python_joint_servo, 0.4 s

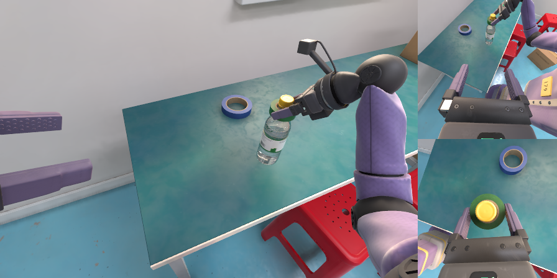R joints 24 37 28 104 59 -99 152, 398 -332 192, 62 28 -73, 41 -91 0, 61. L joints 59 52 -15 142 -81 73 10, 283 50 353, 31 -82 -47, -94 -35 -2, 68. Torso joints 319. Camera 124 -30 490, 62 -25 -74, -37 -93 0
right.servo_j([0.417, 0.651, 0.486, 1.823, 1.023, -1.729, 2.649])
right.gripper.move(0.061)
left.servo_j([1.035, 0.915, -0.270, 2.478, -1.415, 1.268, 0.177])
left.gripper.move(0.068)
torso.move(0.319)

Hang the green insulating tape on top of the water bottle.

right.servo_j([0.419, 0.652, 0.484, 1.820, 1.022, -1.729, 2.649])
right.gripper.move(0.068)
